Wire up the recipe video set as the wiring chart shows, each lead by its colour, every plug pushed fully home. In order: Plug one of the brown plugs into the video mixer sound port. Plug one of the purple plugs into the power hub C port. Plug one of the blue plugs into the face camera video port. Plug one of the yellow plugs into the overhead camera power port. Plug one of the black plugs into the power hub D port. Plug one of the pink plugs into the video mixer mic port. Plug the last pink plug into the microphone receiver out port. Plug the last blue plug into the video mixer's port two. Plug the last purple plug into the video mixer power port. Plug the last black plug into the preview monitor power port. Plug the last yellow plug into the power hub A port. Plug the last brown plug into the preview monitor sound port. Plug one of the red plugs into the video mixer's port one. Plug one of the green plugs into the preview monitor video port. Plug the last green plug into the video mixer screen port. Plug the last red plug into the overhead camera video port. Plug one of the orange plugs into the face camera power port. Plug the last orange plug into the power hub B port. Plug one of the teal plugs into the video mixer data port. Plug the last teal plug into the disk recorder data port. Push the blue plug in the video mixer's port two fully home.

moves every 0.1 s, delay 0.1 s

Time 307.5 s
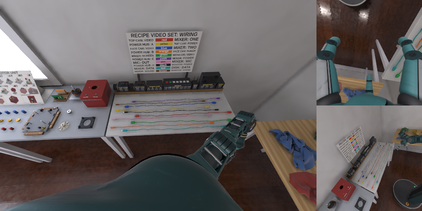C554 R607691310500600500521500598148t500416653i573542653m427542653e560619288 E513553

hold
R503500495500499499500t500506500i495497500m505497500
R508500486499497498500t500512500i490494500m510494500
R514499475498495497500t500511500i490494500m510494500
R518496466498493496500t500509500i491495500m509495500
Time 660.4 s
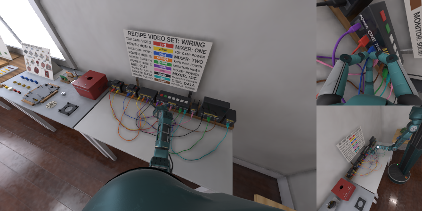C550 R514680394532553578590458492004t500489651i508505650m491505651e504646283 E482550

R503499509t500505498i494497497m507496497
R503499510
R504499510t500504498i496498498m506497497
R504499511t500503499i497498499m505497498
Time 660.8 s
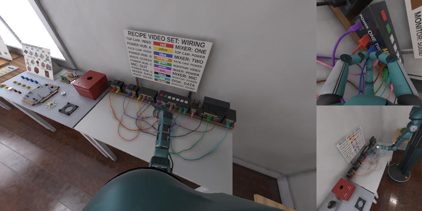C550 R514680395532554578590458493004t500490652i508505650m491505651e504646283 E482550

R505499512t500502499i498499500m504498499
R505499513t500503498i497498499m505497498
R505498513
R506497514
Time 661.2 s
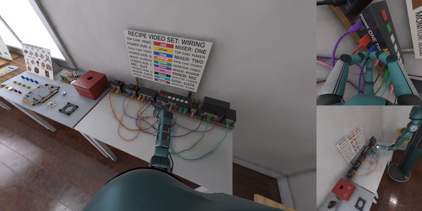C550 R515681395532554578590458493004t500489652i508505650m490506651e504646284 E482550

R506497515t500504498i496498498m507496498
Rt500503499m506497499
R501503503500500500500
Rt500504498i495497498m507496498
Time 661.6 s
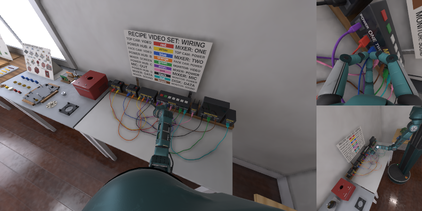C550 R515681396532555578590458493004t500490651i508505650m490506650e504646285 E482550

hold
Rt500504498i497498499m506496496
hold
hold
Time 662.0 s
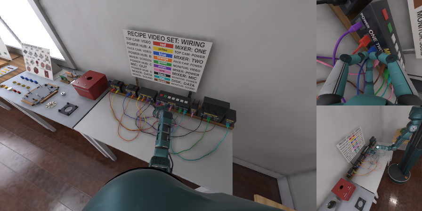C550 R514681394532555577590458493004t500489651i507504650m490506652e504646283 E482550

R502499506501499500500
R502497507502499499500i498499499m506496497
R502496507t500501499i500500501m504498498
R502495506t500496500i505503502m499501500
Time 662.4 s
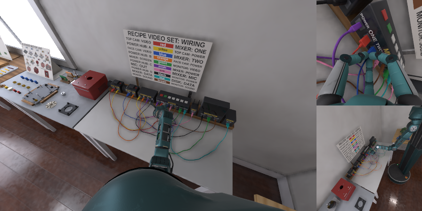C550 R514681394531554578590458493004t500489651i507504649m489506652e504646283 E482550

R501496506t500493501i509505503m495503501
R501497504t500493501
R500494501t500494501m496502500
R499490498t500497501
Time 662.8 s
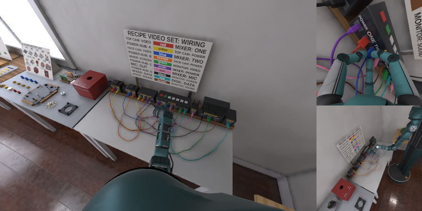C550 R514680395531554578590457493016t500483652i514508652m485508652e504646283 E482550

R498485496t500499500m498501500
R497481492t500498500i503502500m497502500
R494478485t500493500i507504500m494504500
R490478477
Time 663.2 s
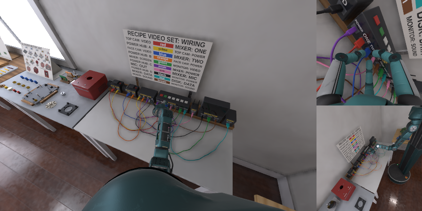C550 R514674393531553579590457493022t500480652i516509653m483510652e503647281 E482550

R486476468
R484474462
R485476462
R487479467
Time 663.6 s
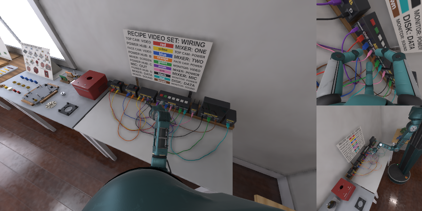C550 R508664380531553579590457493036t500474653i522513653m477513652e501650272 E482550

R490484475
R493489483
R496494491
R498497496
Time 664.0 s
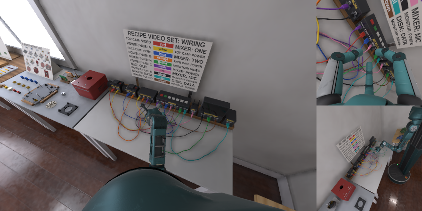C550 R504656368531553579590457493036t500474653i522513653m477513652e499653265 E482550

hold
hold
hold
hold
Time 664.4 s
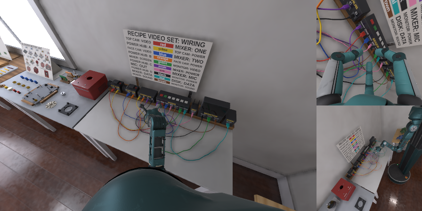C550 R503656367532553579590457493036t500474653i522513653m477513652e499653264 E482550

hold
hold
hold
hold
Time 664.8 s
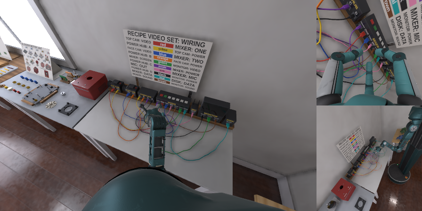C550 R503656367532553579590457493036t500474653i522513653m477513652e499653264 E482550

hold
hold
hold
hold
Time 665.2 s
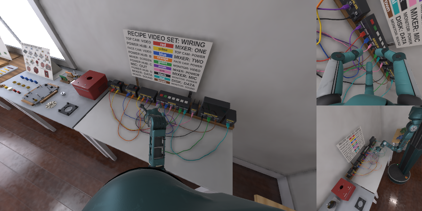C550 R503656367532553579590457493036t500474653i522513653m477513652e499653264 E482550

done
